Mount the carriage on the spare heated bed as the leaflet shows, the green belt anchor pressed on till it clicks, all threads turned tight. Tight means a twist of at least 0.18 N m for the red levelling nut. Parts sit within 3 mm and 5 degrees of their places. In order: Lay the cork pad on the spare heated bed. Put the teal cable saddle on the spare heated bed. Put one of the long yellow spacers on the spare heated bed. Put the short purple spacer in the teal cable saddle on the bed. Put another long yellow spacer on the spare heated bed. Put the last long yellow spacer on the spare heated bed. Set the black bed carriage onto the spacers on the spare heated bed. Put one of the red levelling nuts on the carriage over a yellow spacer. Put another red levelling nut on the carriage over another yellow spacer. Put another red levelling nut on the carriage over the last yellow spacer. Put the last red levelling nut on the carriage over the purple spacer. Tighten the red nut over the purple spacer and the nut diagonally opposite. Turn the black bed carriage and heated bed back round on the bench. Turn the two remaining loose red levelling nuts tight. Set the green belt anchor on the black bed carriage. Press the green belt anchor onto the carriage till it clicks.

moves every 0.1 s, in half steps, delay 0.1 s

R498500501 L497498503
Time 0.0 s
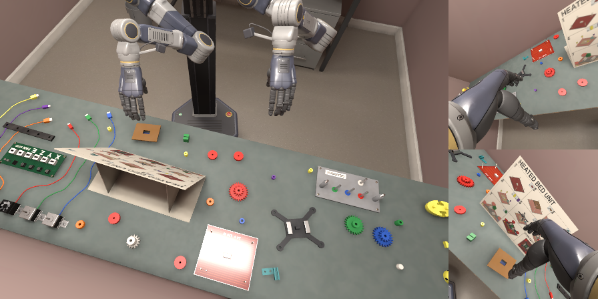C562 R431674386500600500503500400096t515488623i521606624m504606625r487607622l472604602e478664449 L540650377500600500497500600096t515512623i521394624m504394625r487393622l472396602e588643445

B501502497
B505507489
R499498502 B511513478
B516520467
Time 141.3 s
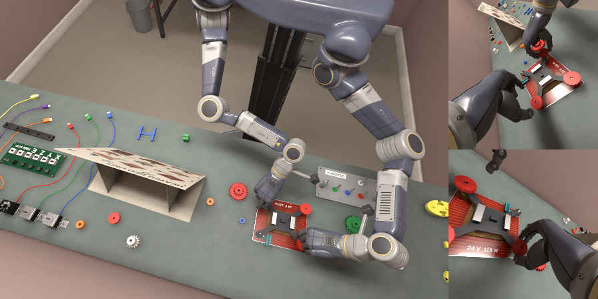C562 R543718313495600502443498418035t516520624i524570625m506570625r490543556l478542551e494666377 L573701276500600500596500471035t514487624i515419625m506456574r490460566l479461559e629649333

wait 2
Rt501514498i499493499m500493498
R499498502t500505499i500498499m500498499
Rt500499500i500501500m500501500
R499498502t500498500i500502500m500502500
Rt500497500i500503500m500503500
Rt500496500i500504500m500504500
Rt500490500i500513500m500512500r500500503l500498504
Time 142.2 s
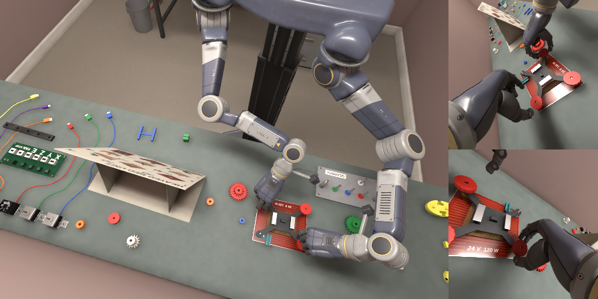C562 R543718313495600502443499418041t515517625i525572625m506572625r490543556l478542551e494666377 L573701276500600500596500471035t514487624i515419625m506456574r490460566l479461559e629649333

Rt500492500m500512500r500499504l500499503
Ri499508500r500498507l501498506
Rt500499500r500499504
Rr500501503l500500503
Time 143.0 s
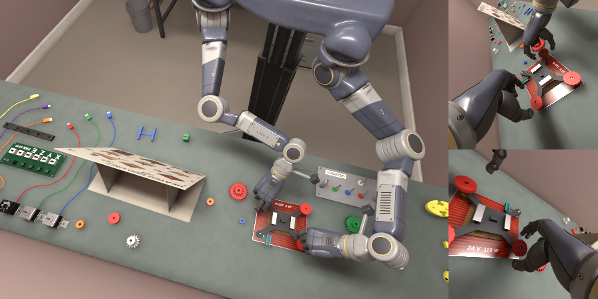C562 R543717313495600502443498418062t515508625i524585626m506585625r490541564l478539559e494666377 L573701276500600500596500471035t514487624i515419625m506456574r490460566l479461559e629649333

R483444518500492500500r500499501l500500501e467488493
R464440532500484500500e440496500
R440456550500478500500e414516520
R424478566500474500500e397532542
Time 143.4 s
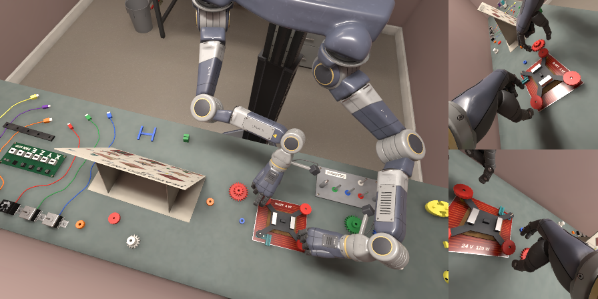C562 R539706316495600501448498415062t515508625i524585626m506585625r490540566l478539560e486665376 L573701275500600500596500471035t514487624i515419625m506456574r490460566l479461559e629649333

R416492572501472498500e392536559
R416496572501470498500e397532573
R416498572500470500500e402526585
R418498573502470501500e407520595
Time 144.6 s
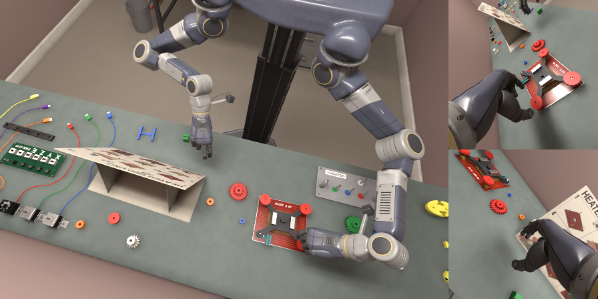C562 R485702361498600499512499401062t515508625i524585626m506585625r490540566l478539560e428665444 L573701276500600500596500471035t514487624i515419625m506456574r490460566l479461559e629649333

R414496572500470500500
R416498570502472499500
R417498568502472499500e517390581
R417496566501472498500e532428573
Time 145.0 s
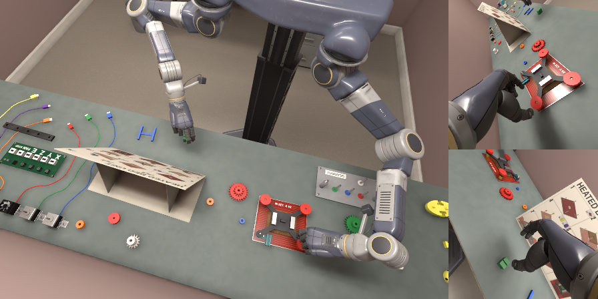C562 R466702377498600499534500406062t515508625i524585626m506585625r490540566l478539560e426640472 L573701276500600500596500471035t514487624i515419625m506456574r490460566l479461559e629649333

R419496567501472498500e542476566
R421496569501470498500e543504555
R420496571501468498500e535514539
R421496569500468500500e523510523
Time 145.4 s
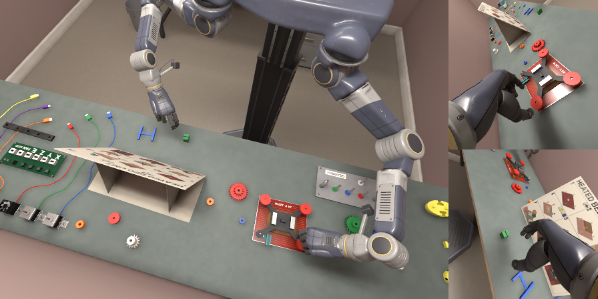C562 R447701392499600499553500415062t515508625i524585626m506585625r490540566l478539560e434631488 L573701276500600500596500471035t514487624i515419625m506456574r490460566l479461559e629649333

R429496563500472500500e512508510
R435498555502476501500e502504501
R448500544502480501500e495500495
R461500535502484501500e492498492
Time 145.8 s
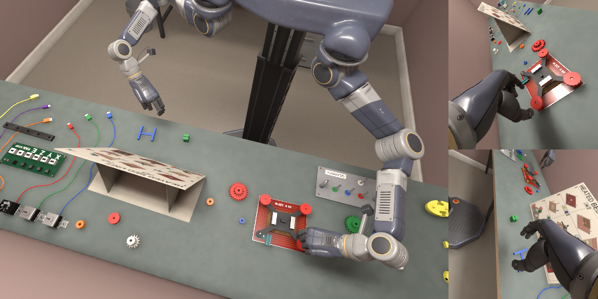C562 R429700407500600499570500429062t515508625i524585626m506585625r490540566l478539560e438633492 L573701276500600500596500471035t514487624i515419625m506456574r490460566l479461559e629649333

R478498521502490501500e493498494
Re495494496
hold
hold
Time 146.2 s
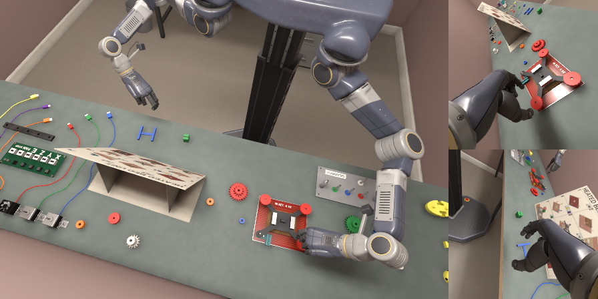C562 R425700410500600500574500433062t515508625i524585626m506585625r490540566l478539560e438633491 L573701276500600500596500471035t514487624i515419625m506456574r490460566l479461559e629649333

R501500502
hold
hold
R501500502
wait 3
B500497502
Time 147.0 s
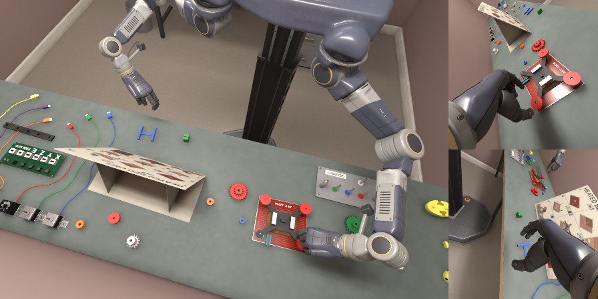C562 R425700410500600500574500433062t515508625i524585626m506585625r490540566l478539560e438632491 L573701276500600500596500471035t514487624i515419625m506456574r490460566l479461559e629649333

B501491507
B502484512
B503477517
B503470522
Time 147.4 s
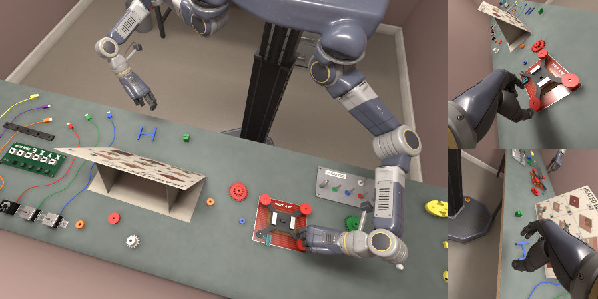C562 R422700409499600500576500435062t515508625i524585626m506585625r490540566l478539560e433632491 L573702278500600500596500473035t514487624i515419625m506456574r490460566l479461559e628649336

R497502503 B504464527
B505459531
L499498502 B506453535
B507448539
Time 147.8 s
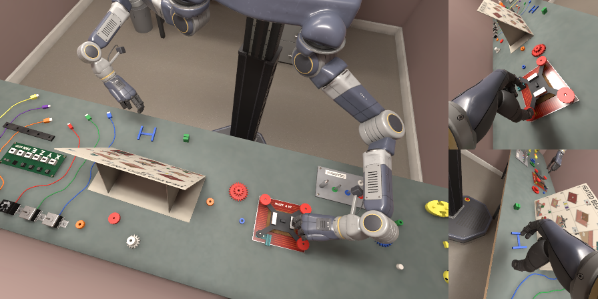C562 R408700405500600500581500442062t515508625i524585626m506585625r490540566l478539560e414632487 L570701288500600500598500482035t514487624i515419625m506456574r490460566l479461559e621649349

B508444543
B508441545
B508438547
B509435550
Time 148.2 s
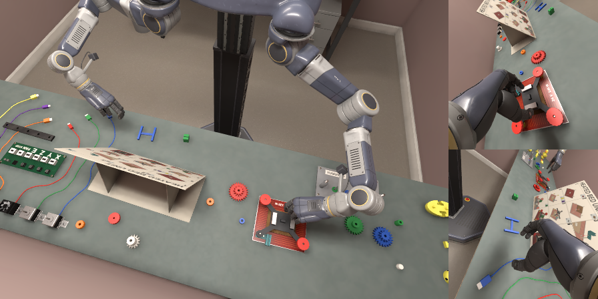C562 R389700395500600500588500453062t515508625i524585626m506585625r490540566l478539560e385632478 L565701301500600500600500495035t514487624i515419625m506456574r490460566l479461559e607649368

B510433551
B510432552
B510431552
B510431552
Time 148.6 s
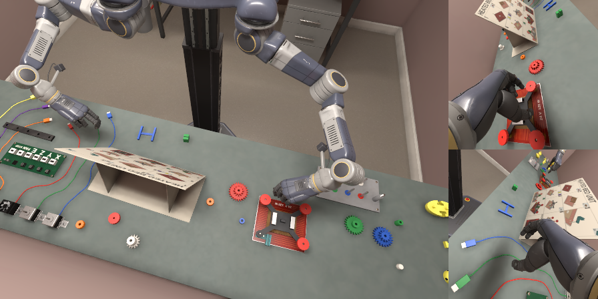C562 R368700381500600500595500468062t515508625i524585626m506585625r490540566l478539560e351632463 L557701316500600500599500511035t514487624i515419625m506456574r490460566l479461559e588649388

B509433551
B509435550
B509437548
B509439546
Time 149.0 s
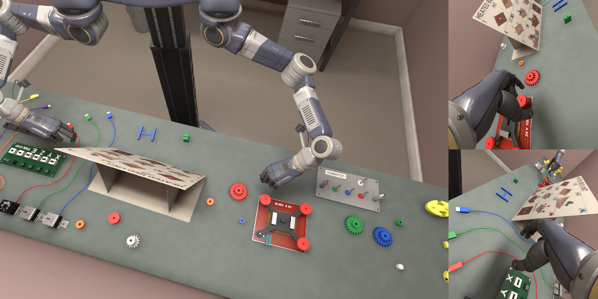C562 R348700362500600500599500485062t515508625i524585626m506585625r490540566l478539560e314632436 L545701331500600500596500528035t514487624i515419625m506456574r490460566l479461559e560649409

B508443543
B507447540
B506452537
B505457533
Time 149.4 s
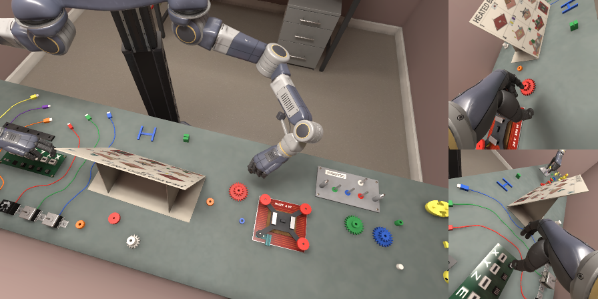C562 R335701346500600500600500498062t515508625i524585626m506585625r490540566l478539560e292632415 L535701339500600500592500540035t514487624i515419625m506456574r490460566l479461559e540649420

B504463528
B504468524
B503475519
B502482514
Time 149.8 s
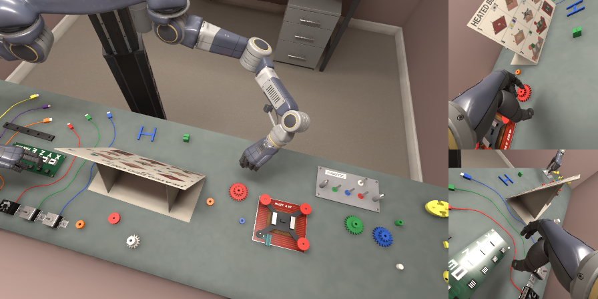C562 R329701336500600500600500505062t515508625i524585626m506585625r490540566l478539560e283632404 L529701344500600500589500546035t514487624i515419625m506456574r490460566l479461559e530649424

B501489509
B500495504
hold
hold
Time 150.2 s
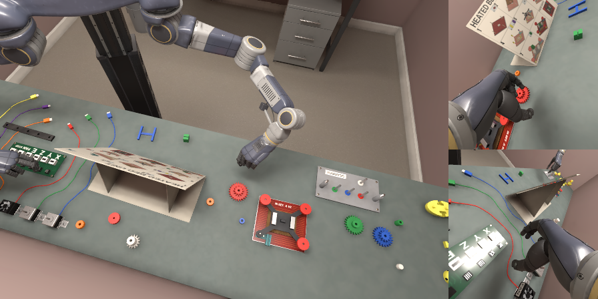C562 R328701333500600500600500507062t515508625i524585626m506585625r490540566l478539560e278632398 L527701346500600500587500548035t514487624i515419625m506456574r490460566l479461559e525649426

hold
hold
hold
R511500482
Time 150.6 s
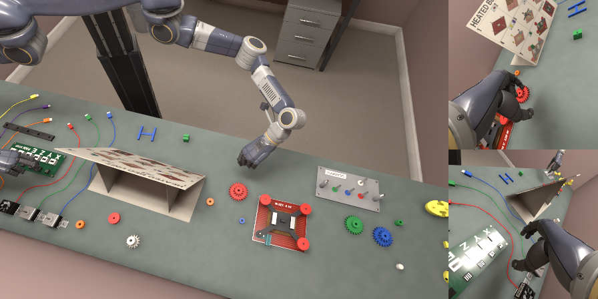C562 R328700334500600500600500507062t515508625i524585626m506585625r490540566l478539560e279632399 L527701346500600500587500548035t514487624i515419625m506456574r490460566l479461559e525649426

R527502462
R538504444500498500500e510508428
R545504434e515506417
R552504431500498500500e520504414
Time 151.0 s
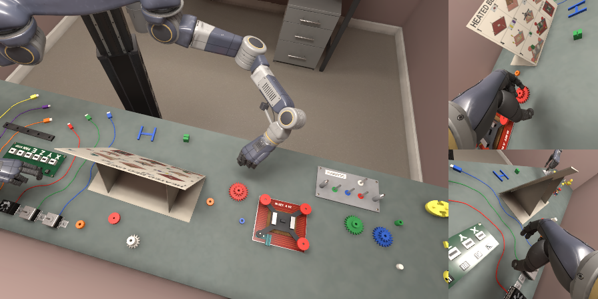C562 R334701324500600500600500508062t515508625i524585626m506585625r490540566l478539560e280634389 L527701346500600500587500548035t514487624i515419625m506456574r490460566l479461559e525649426

R559504436498498499500e525506418
R567502444498496499500
R575502454
R582504467
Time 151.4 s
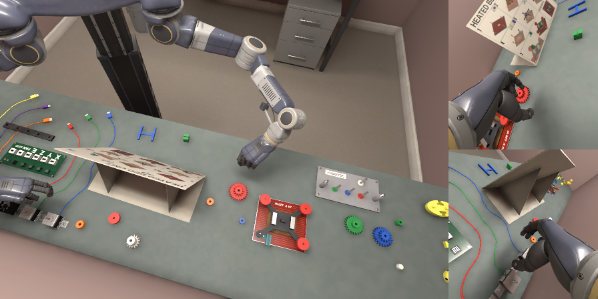C562 R351702309500600500600500510062t515508625i524585626m506585625r490540566l478539560e287636367 L527701346500600500588500548035t514487624i515419625m506456574r490460566l479461559e525649426

R586504476e536502439
R588502481e537496442
R588502483e544498439
R588502483
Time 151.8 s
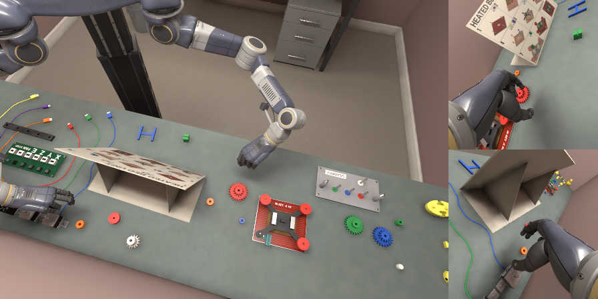C562 R368703304500600500599500510062t515508625i524585626m506585625r490540566l478539560e293636357 L527701346500600500588500548035t514487624i515419625m506456574r490460566l479461559e525649426

R586502482
R586502482
R588504481e560502448
R586510480e563502451
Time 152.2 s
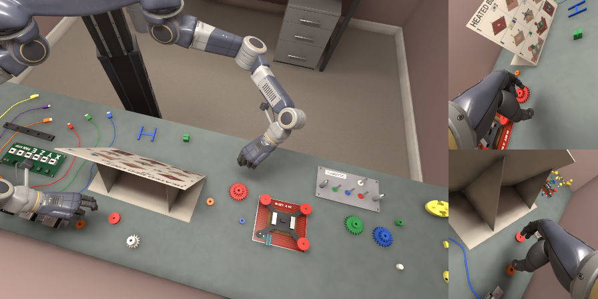C562 R390704299500600500600500510062t515508625i524585626m506585625r490540566l478539560e308637342 L527701346500600500588500548035t514487624i515419625m506456574r490460566l479461559e525649426

R580520483e563512459
R559538489e556524470
R537552494
R517550498
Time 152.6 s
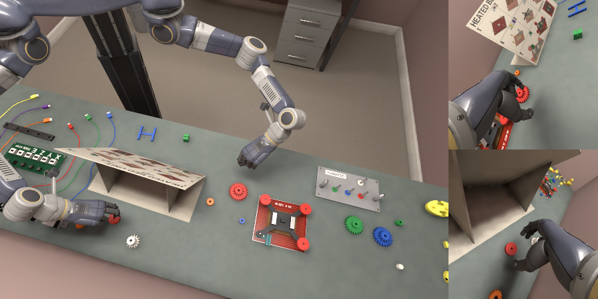C562 R403711296500600500599500510062t515508625i524585626m506585625r490540566l478539560e317639336 L528702346500600500588500548035t514487624i515419625m506456574r490460566l479461559e525649426

R504540501
R498524501
hold
hold
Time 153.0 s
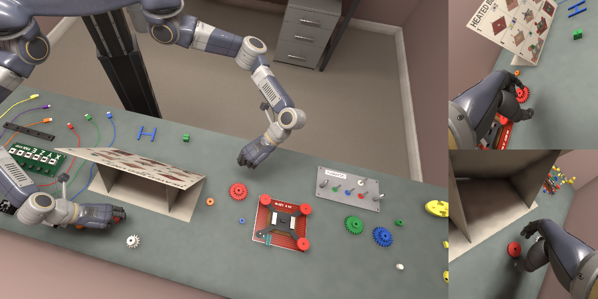C562 R405718296500600500600500510062t515508625i524585626m506585625r490540566l478539560e321645336 L528701346500600500588500548035t514487624i515419625m506456574r490460566l479461559e525649426

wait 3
R498496501
hold
hold
R498498501
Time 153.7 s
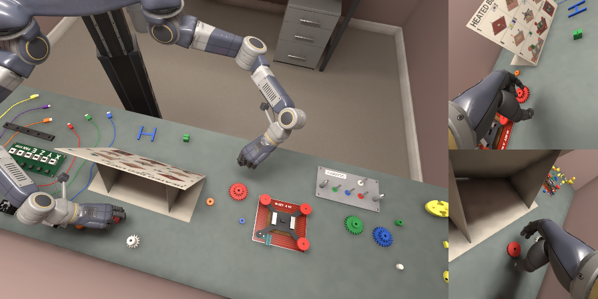C562 R405718296500600500600500510062t515508625i524585626m506585625r490540566l478539560e321645336 L528701346500600500587500548035t514487624i515419625m506456574r490460566l479461559e525649426

hold
R498500501t500504500i500496500m500496500
R499514502m500495500
R499526504t500504500i500496500m500495500
R498528506t500504500i500495500m500495500e511512499
R498526506t500504500i500495500m500495500
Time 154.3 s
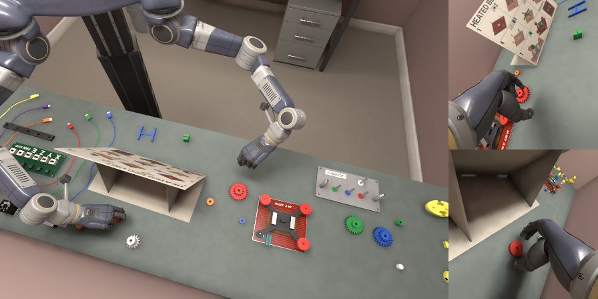C562 R405722296500600500600500510054t515512625i524581626m506580625r490540566l478539560e321647337 L528701346500600500588500548035t514487624i515419625m506456574r490460566l479461559e525649426

R499520502t500504500i500495500m500495500
R498514501t500504500i500495500m500495500
R498506501t500504500i500494500m500495500
Rt500504500i500494500m500495500
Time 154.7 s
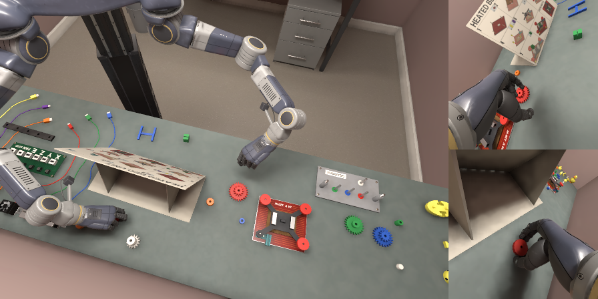C562 R405726296500600500599500510042t516517625i524574626m506574625r490540566l478539560e323649337 L528701346500600500587500548035t514487624i515419625m506456574r490460566l479461559e525649426

Rt499504500i500494500m500495500
Rt500502500i500499500m500499500
Rt500509499i500497499m500498499r500500499l501500499
R499496502t501516497i499494498m500495498r500500497l501500497
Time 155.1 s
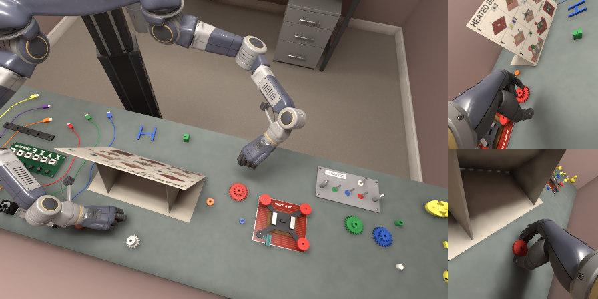C562 R405726296500600500600500510038t515518625i524571626m506571625r490540566l478539560e323649337 L528701346500600500588500548035t514487624i515419625m506456574r490460566l479461559e525649426

R499478502t502519496i499491498m500492497
R498454501t502517496r500500497l501500497
R493430502t502518496i499489498m500490497r500500497e486458492
R484416506r500500497l501501498e476448496
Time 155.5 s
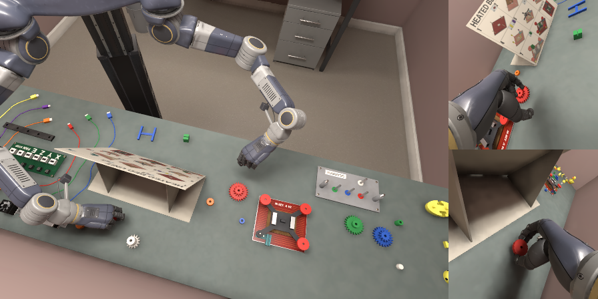C562 R405719296500600500600500510035t516520624i524570626m506571625r490540562l479539556e321647337 L528701346500600500588500548035t514487624i515419625m506456574r490460566l479461559e525649426

R453424512t501518496r500500497l500500498e455458514
R424440520e437470532
R402466525r500501497l500500498e429482547
R393486526e433496554
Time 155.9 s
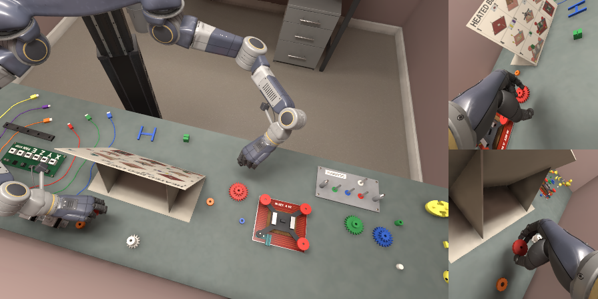C562 R393704299500600499600500510035t516520624i524570626m506570625r490540559l479539554e311637340 L528701346500600500588500548035t514487624i515419625m506456574r490460566l479461559e525649426

R391494526e438500560
R391496526r499501499l500501499e444498561
R391496526e449498563
R393494526e456498562
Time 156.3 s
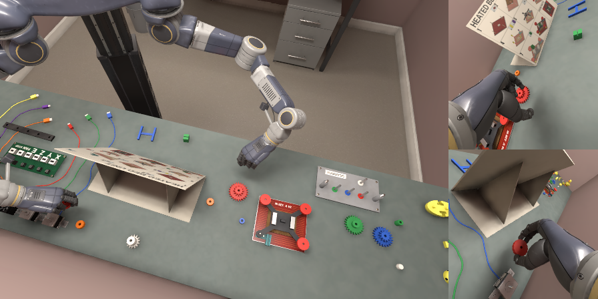C562 R369703304500600500600500510035t516520624i524570626m506570625r490541557l479540552e295636354 L527701346500600500587500548035t514487624i515419625m506456574r490460566l479461559e525649426

R395494533r500501499l500501499e459494565
R398494540
R406494555
R419494569502502501500e468490587
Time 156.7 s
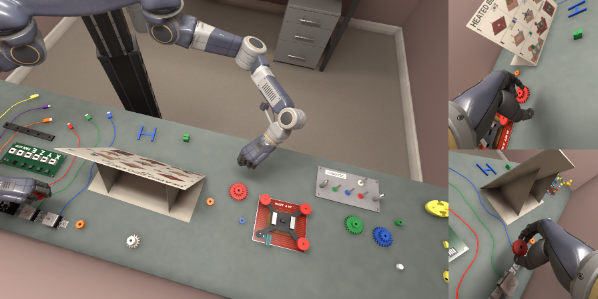C562 R343701314501600500600500510035t516520624i524570626m506570625r490542556l478541551e283636375 L527701346500600500587500548035t514487624i515419625m506456574r490460566l479461559e525649426

R431494578501504502500e473484588
R441494577e480486588
R453494566500502500500e488490573
R463496552
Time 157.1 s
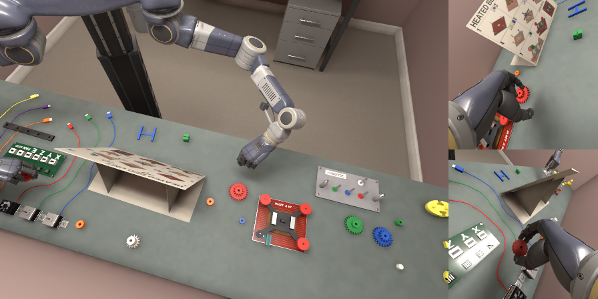C562 R331700328500600499600500508035t516520624i524570626m506570625r490542556l478541551e279633390 L527701346500600500587500548035t514487624i515419625m506456574r490460566l479461559e525649426

R479496530
hold
R499500502
hold
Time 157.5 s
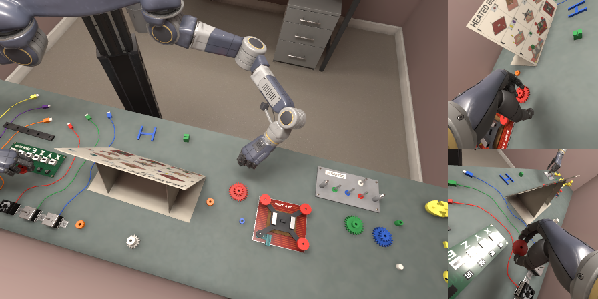C562 R327700333500600500600500507035t516520624i524570626m506570625r490542556l478541551e278632399 L527701346500600500587500548035t514487624i515419625m506456574r490460566l479461559e525650426

hold
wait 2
R501500502
hold
hold
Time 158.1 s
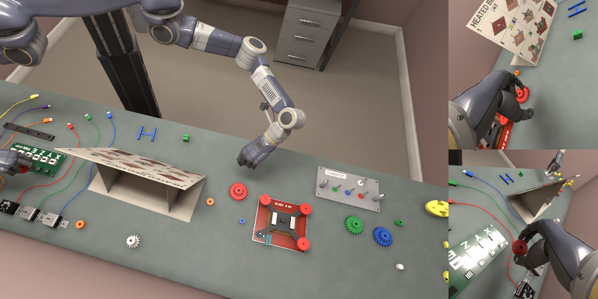C562 R327700334500600500600500507035t516520624i524570626m506570625r490542556l478541551e278632399 L527701346500600500588500548035t514487624i515419625m506456574r490460566l479461559e525650426

hold
Rt502518496m500492498r500501500 B499503499
B495510497
B491520494
B486530491
